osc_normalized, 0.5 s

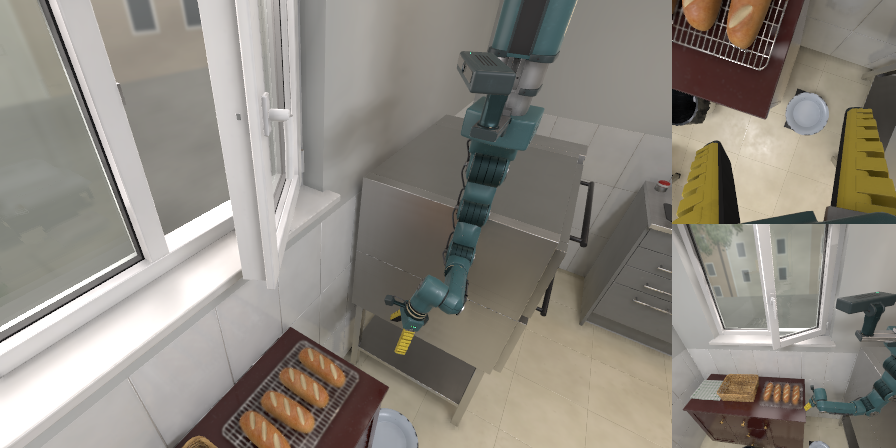R 377 -59 1033, 12 -27 -96, -84 -55 4, 92. Base. Camera 1086 144 1972, -69 -43 -58, -56 83 4

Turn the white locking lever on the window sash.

[0.182, 0.021, 0.040, 0.156, -0.245, -0.279, -1.00, 0.000, 0.000, 0.000]
